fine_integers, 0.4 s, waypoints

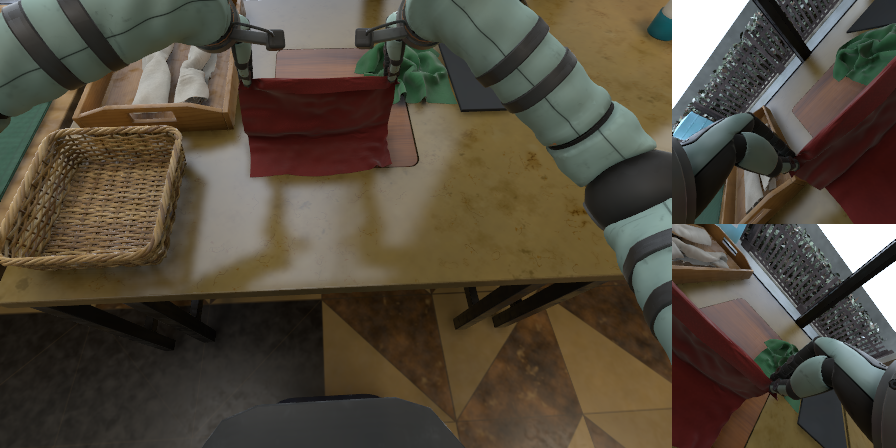R 660 -118 146, 6 0 -100, 100 0 6, 0, tips 12 32 105, 18 42 105, 3 40 105. L 660 105 146, 6 1 -100, -100 0 -6, 0, tips 12 -30 105, 14 -42 105, 3 -40 106. Base. Head -3 46. Camera 208 -4 482, 48 -4 -88, -5 -100 1
65964,-11785,14616,21874,21948,714,0,1225,3169,10535,1824,4163,10529,344,4020,10489,65963,10510,14604,-21918,21852,-595,0,1166,-2982,10547,1431,-4192,10515,312,-4007,10580,0,0,0,-518,8007

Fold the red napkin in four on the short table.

68531,-11774,12070,22073,22159,267,0,1390,4995,9856,1664,3172,10171,411,3562,10231,68536,10457,12138,-22154,22080,-241,0,1444,-4801,9941,1599,-3023,10020,355,-3464,10334,-10,-2,-1,-512,8009
